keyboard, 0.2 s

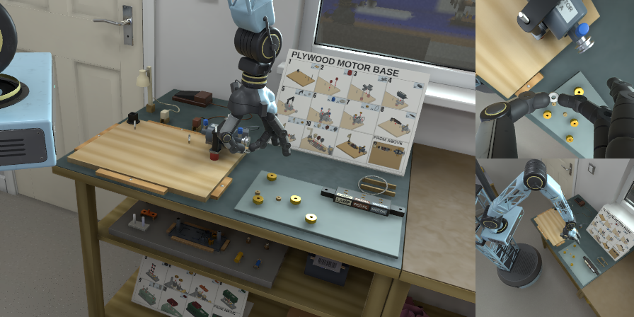R 69 529 1021, 0 100 0, 91 0 42, 12, tips 0 -20 158, 30 101 173, 0 15 160, -30 100 173. Base. Camera 615, 4 48 88, 100 -8 0

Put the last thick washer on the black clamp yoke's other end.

> a28 r17 w29 e11 x12
